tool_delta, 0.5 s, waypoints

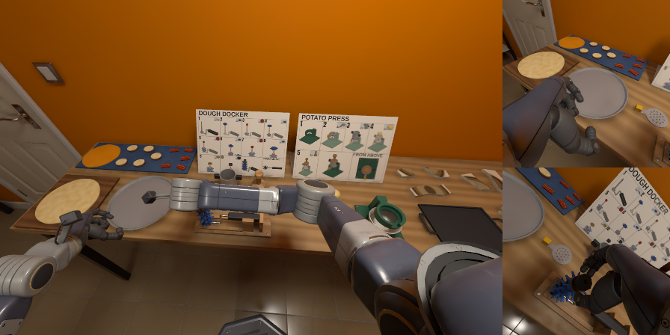R -168 548 362, 0 100 0, -9 0 100, 36, tips 15 22 124, 24 73 125, 6 72 125, -10 41 60, -22 41 54. L -396 524 275, 40 79 46, 75 1 -67, 29, tips 16 -16 107, 16 -77 107, 6 -44 74, -10 -40 66, -22 -39 60. Base. Head -12 46. Camera 694, 0 72 70, 100 0 0

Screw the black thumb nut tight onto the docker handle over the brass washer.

R499500500500500389501t500500500i500499500m500500500r500500505l500499504 L500500500500500500501t500500500i500500500m500500499r500500500l500500500 B500500500 E501500
